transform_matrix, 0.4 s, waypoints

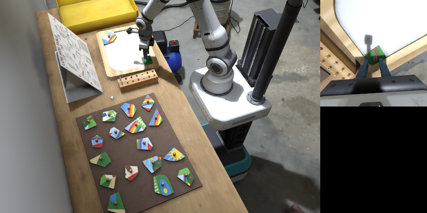R 320 -340 940, 0 0 -100, -51 -86 0, 30. Base. Camera 652 827 2078, -20 -56 -80, -94 34 -1
matrix: 0.857 -0.515 -0.001 0.320 -0.515 -0.857 -0.005 -0.340 0.002 0.004 -1.000 0.940; gripper: 0.030
base: 0.000 0.000 0.000

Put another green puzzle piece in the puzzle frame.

matrix: 0.851 -0.526 -0.002 0.383 -0.526 -0.851 0.002 -0.293 -0.003 -0.001 -1.000 0.977
base: 0.000 0.000 -0.001
